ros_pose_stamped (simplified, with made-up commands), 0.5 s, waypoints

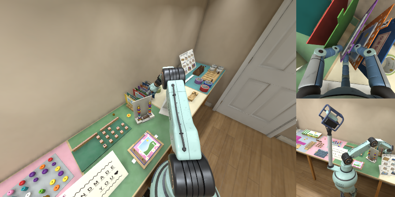R 557 -414 109, 49 18 -85, 11 -98 -14, 19, tips 0 -18 146, 15 9 147, -15 9 146. Base. Camera 28 149 741, 51 -54 -67, -73 -69 0
pose: {position: {x: 0.5569, y: -0.4140, z: 0.1092}, orientation: {x: -0.962, y: -0.037, z: -0.259, w: 0.082}}
gripper: {position: 0.0186}
thumb: {thumb_x: 0.0000, thumb_y: -0.0175, thumb_z: 0.1464}
index: {index_x: 0.0148, index_y: 0.0090, index_z: 0.1467}
middle: {middle_x: -0.0147, middle_y: 0.0086, middle_z: 0.1462}
base: {forward: 0.0000, left: 0.0000, turn_left: 0.000}

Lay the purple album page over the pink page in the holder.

pose: {position: {x: 0.5569, y: -0.4141, z: 0.1093}, orientation: {x: -0.962, y: -0.037, z: -0.260, w: 0.081}}
gripper: {position: 0.0000}
thumb: {thumb_x: 0.0000, thumb_y: -0.0141, thumb_z: 0.1467}
index: {index_x: 0.0065, index_y: 0.0038, index_z: 0.1470}
middle: {middle_x: -0.0088, middle_y: 0.0055, middle_z: 0.1463}
